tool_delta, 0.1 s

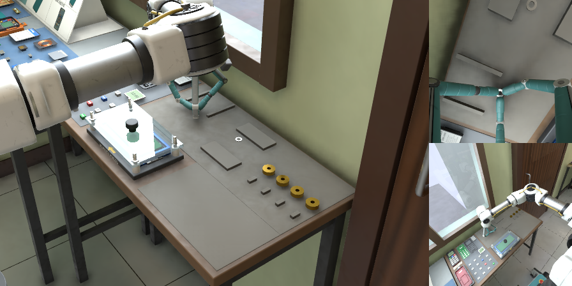R -41 795 1193, 0 100 0, -86 0 -51, 9, tips 0 -10 167, 9 5 168, -10 5 167. Base. Camera 782, 0 59 81, 100 -1 0

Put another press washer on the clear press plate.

R482546474500500500491t500503498i495497497m506497497 B500500500
